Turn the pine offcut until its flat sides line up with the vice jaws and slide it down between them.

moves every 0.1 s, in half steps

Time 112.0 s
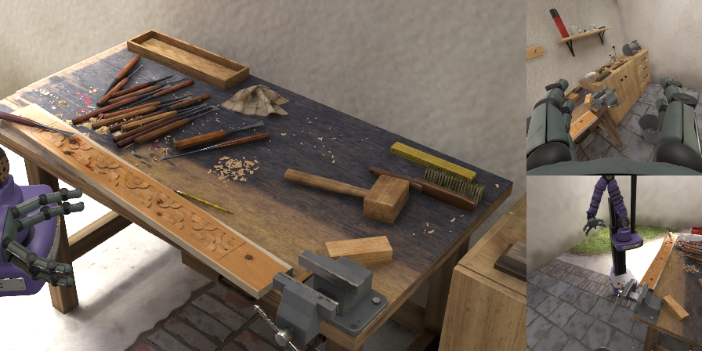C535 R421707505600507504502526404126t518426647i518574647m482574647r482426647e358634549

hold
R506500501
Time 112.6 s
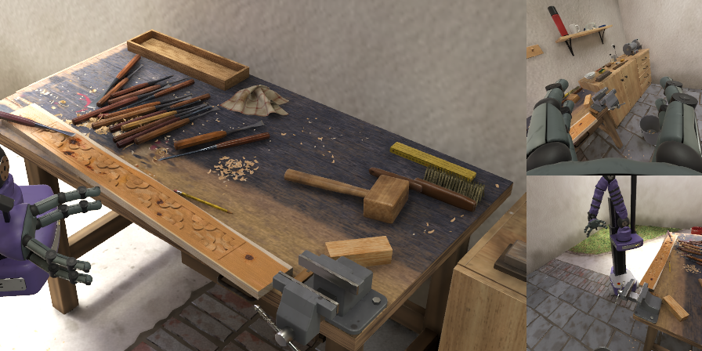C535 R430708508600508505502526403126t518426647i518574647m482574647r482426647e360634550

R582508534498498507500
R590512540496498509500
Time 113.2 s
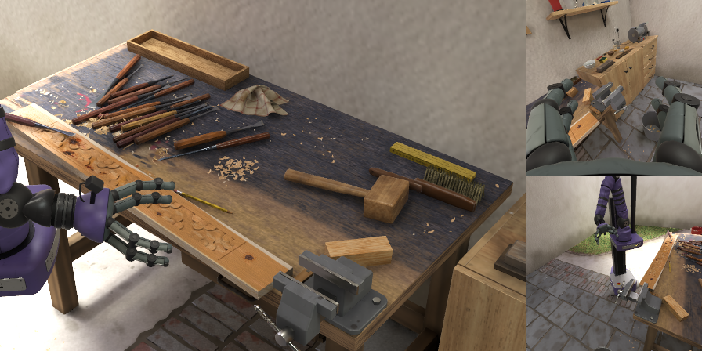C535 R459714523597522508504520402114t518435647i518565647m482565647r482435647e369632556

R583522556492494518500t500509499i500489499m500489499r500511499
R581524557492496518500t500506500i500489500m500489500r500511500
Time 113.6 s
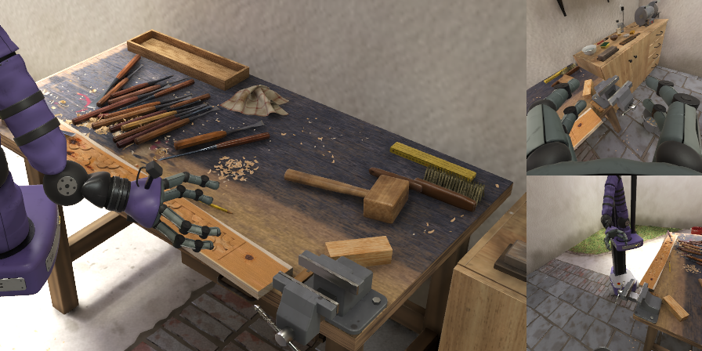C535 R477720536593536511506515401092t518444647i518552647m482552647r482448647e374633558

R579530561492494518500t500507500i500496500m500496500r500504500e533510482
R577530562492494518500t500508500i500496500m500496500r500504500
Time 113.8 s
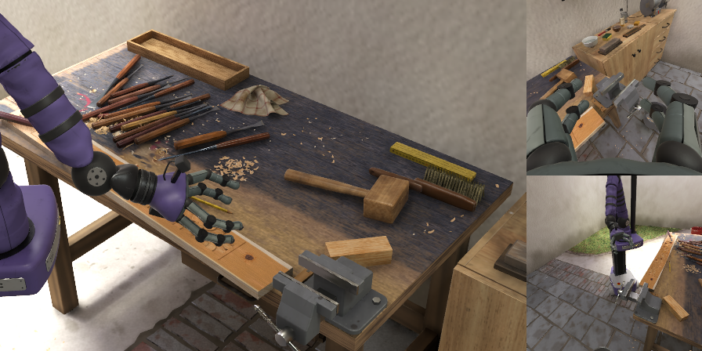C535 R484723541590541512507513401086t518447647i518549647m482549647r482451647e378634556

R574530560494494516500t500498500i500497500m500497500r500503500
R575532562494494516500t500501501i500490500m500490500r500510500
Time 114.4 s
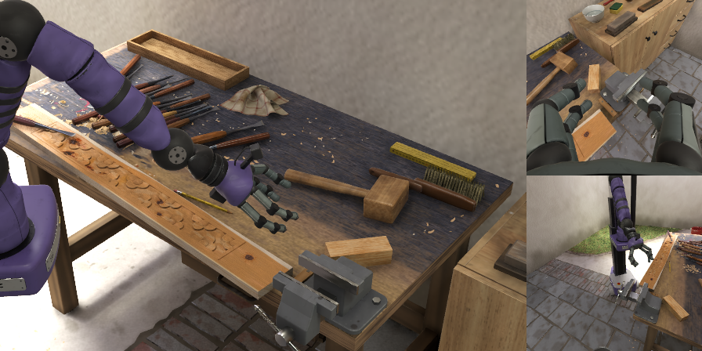C535 R510736564578561513512506401076t518453647i518545647m482545647r482455647e398640554

R571538563492494518500i500502500m500502500
R572542561492494518500r500499500
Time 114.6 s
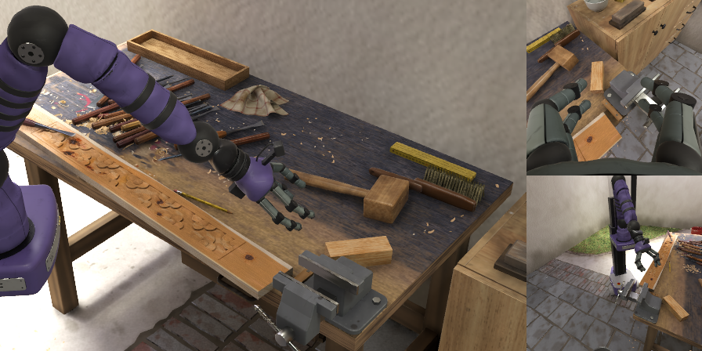C535 R518741571573567513514504401076t518454646i518546647m482546647r482454647e407644557

R572544559494494516500
R570544559493496514500
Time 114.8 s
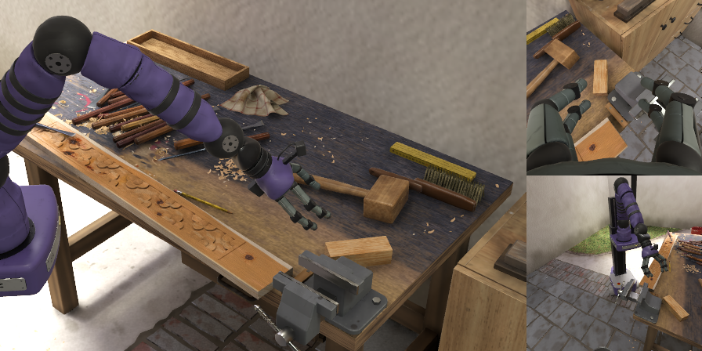C535 R524745576570571513515503401076t518454646i518546647m482546647r482454647e415649559

R567546558495496512500
R567550558496496509500
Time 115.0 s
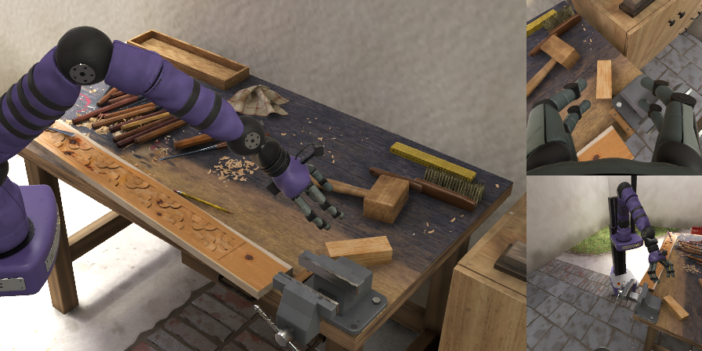C535 R533752584565575512517501401076t518454646i518546647m482546647r482454647e424656562

R568556553498498507500
R568558552
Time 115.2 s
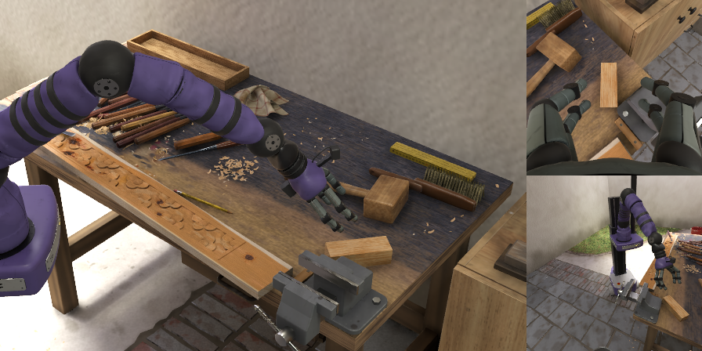C535 R539757589563576512518501402076t518454646i518546647m482546647r482454647e431663565

R564560544498500500500
R555558532
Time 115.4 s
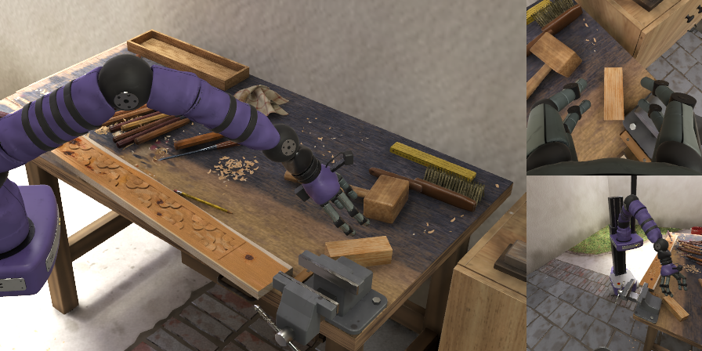C535 R546763594563577511518500402076t518454646i518546647m482546647r482454647e438672569

R544552522
R533542510
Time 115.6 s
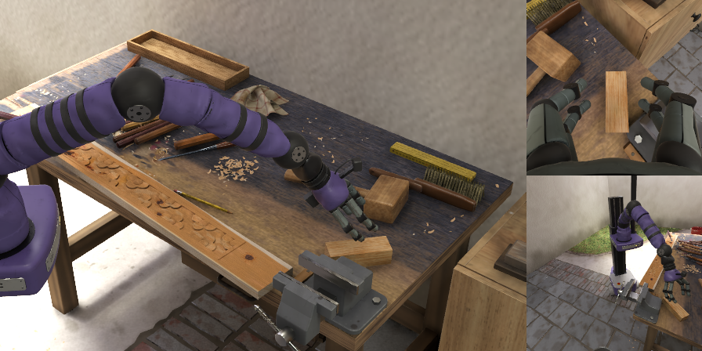C535 R553771597563577511518500402076t518454646i518546647m482546647r482454647e443679571

R523530503
R514518497
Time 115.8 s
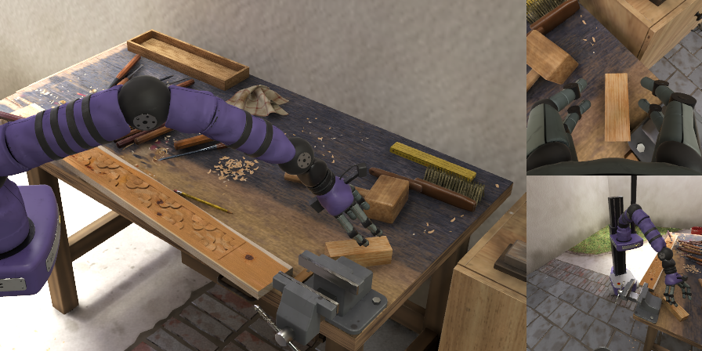C535 R555774597563577511518500402076t518454646i518546647m482546647r482454647e445684571

R505510497
hold
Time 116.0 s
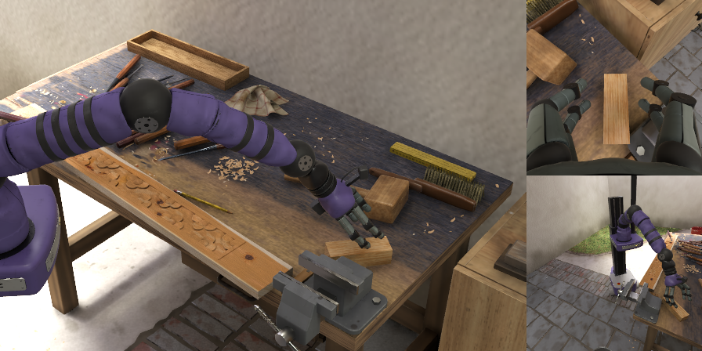C535 R555775597563577511518500402076t518454646i518546647m482546647r482454647e446685571

R500500500
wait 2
R500500500t500501500
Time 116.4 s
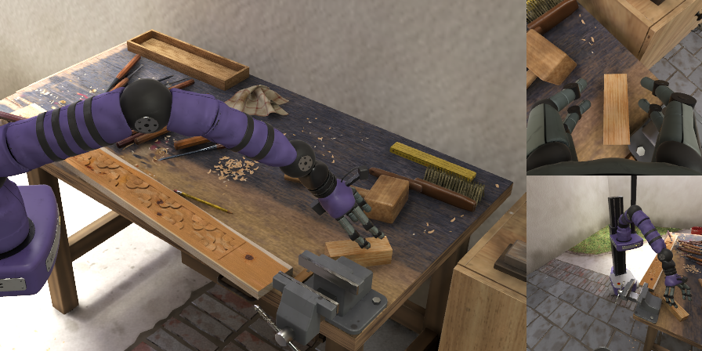C535 R555775597563577511518500402076t518454646i518546647m482546647r482454647e446685571

R506506501500500502500t500505500i500495500m500495500r500505500
R515516501499500504500
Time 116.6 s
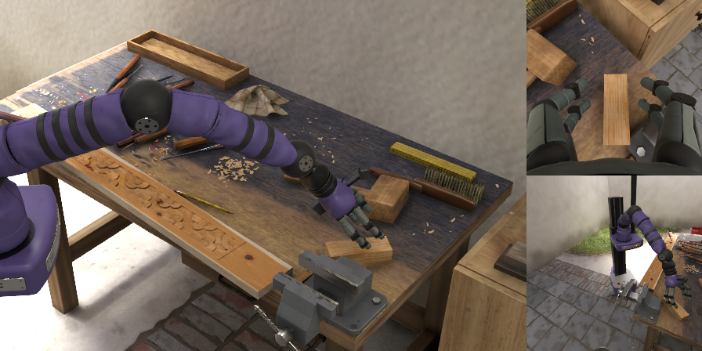C535 R556775597563577511518500402074t518455646i518545647m482545647r482455647e446686571

R523530501499500504500t500505500i500495500m500495500
R523540503499500506500t500502500r500503500
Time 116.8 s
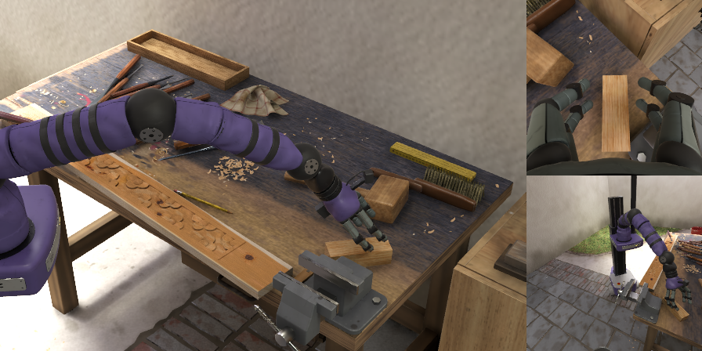C535 R558778597561578511518500402067t518459646i518542647m482542647r482458647e448692570

R516548500t500506500i500492499m500492499r500508499
R506548501t500501500i500498500m500498500r500502500
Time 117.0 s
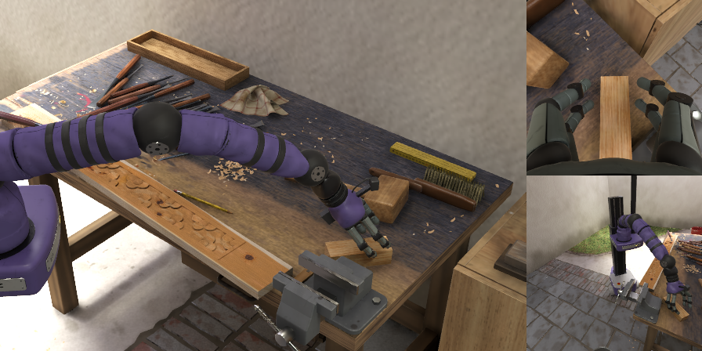C535 R560784597559580511518500402063t518461646i518539647m482539647r482461647e450698571

R500540502500500500500i500501500m500501500
R500530500t500502500i500499500m500499500r500502500
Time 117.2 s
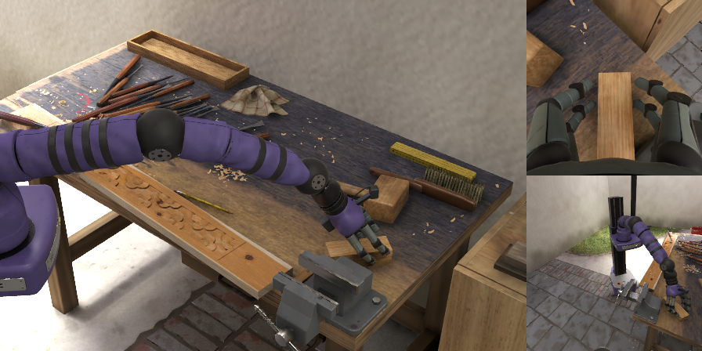C535 R560788597559580511518500402061t518461646i518538647m482538647r482462647e451701571

R500518498t500505499i500494499m500494499r500506499
R500508500t500502500i500498500m500498500r500502500
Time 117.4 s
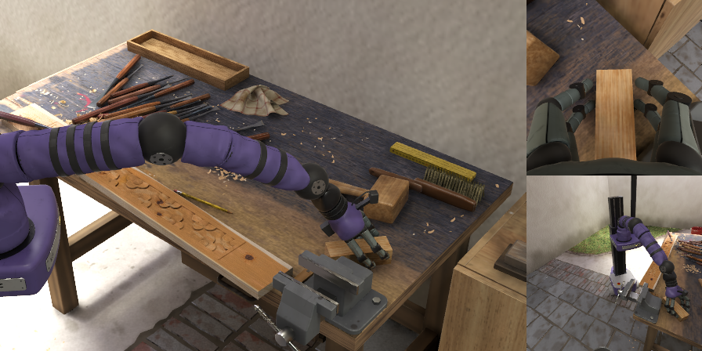C535 R560791597559580511518500402057t518464646i518536646m482536646r482464646e452703571

Rt500502500i500496500m500496500r500504500
Rt500499501i500501501m500501501r500499501
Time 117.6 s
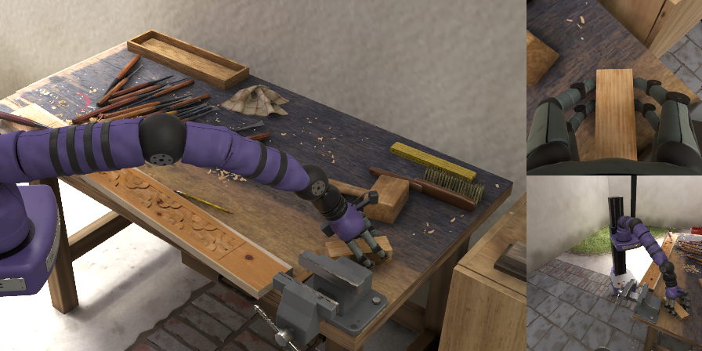C535 R560791597559580511518500402055t518464646i518535646m482535646r482465646e452703571

R500498498t500502500i500498500m500498500r500502500
Rt500505500i500495500m500495500r500505500
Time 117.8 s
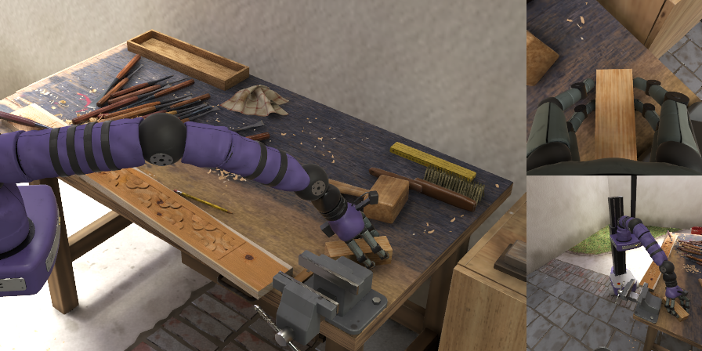C535 R560791597559580511518500402054t518465647i518535647m482535647r482466647e452703571

hold
Rt500505500i500495500m500495500
